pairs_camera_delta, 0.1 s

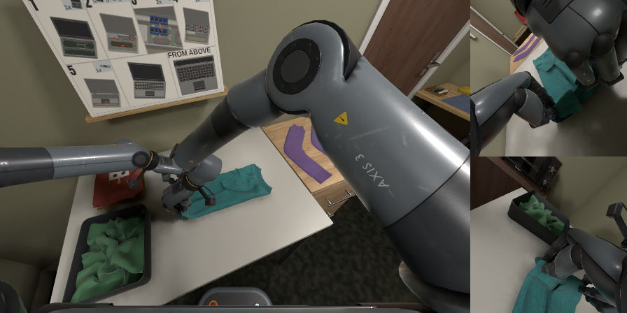R -187 183 596, -6 66 75, -97 15 -20, 2, tips 16 36 124, 24 53 125, 6 54 126, -13 49 121. L -217 97 678, -3 62 79, -95 22 -21, 1, tips 16 -31 123, 24 -48 124, 6 -48 125, -13 -48 121. Base. Head 0 49. Camera 640, 0 -66 -75

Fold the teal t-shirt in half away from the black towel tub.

R: position x=+12 y=-10 z=-5 rotation rx=+0.0 ry=-0.7 rz=-0.1 grip=-2 thumb thumb_x=+7 thumb_y=+39 thumb_z=-20 index index_x=-2 index_y=-21 index_z=-10 middle middle_x=+0 middle_y=-14 middle_z=-7 ring ring_x=+0 ring_y=-2 ring_z=-1 | L: position x=+12 y=-10 z=-7 rotation rx=+0.5 ry=-0.7 rz=+0.7 grip=-1 thumb thumb_x=+5 thumb_y=-35 thumb_z=-15 index index_x=-2 index_y=+20 index_z=-10 middle middle_x=+0 middle_y=+11 middle_z=-6 ring ring_x=+0 ring_y=+0 ring_z=+0 | base forward=+0 left=+0 turn_left=+0.0
